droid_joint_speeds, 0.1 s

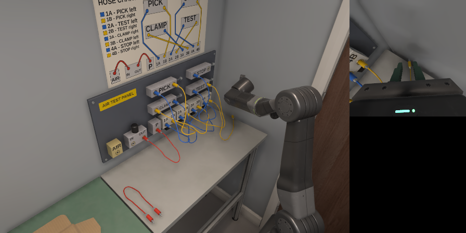R joints 24 29 78 -30 40 46, 585 -373 130, 40 -52 -75, -80 -60 0, 29. Torso joints 219. Base. Camera 33 640 804, 58 -58 -57, -70 -71 0

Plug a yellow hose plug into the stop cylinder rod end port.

[0.04, 0.32, 0.18, -0.54, -0.28, 0.77, 0.74, 0.000, 0.000, 0.000, 0.00]
